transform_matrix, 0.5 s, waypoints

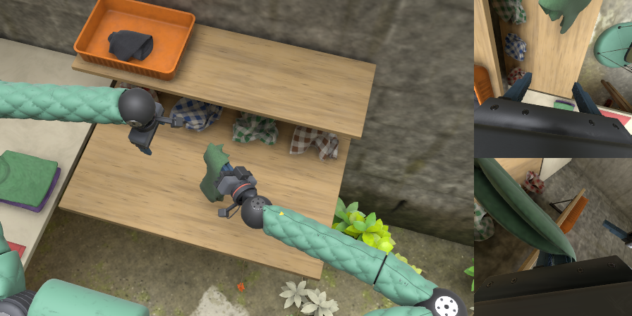R 654 -73 333, 66 73 -17, -51 60 62, 5. L 622 94 433, 20 0 -98, -98 8 -20, 80. Base. Camera -19 -317 1705, 45 12 -89, 28 -96 1
right matrix: -0.549 -0.507 0.665 0.654 0.325 0.603 0.728 -0.073 -0.770 0.616 -0.166 0.333; gripper: 0.005
left matrix: -0.081 -0.977 0.199 0.622 -0.997 0.083 0.002 0.094 -0.018 -0.198 -0.980 0.433; gripper: 0.080
base: 0.000 0.000 0.000

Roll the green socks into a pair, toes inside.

right matrix: -0.737 0.002 0.675 0.655 0.648 0.285 0.706 -0.073 -0.191 0.959 -0.212 0.320; gripper: 0.000
left matrix: -0.081 -0.977 0.199 0.622 -0.996 0.084 0.002 0.094 -0.019 -0.198 -0.980 0.433
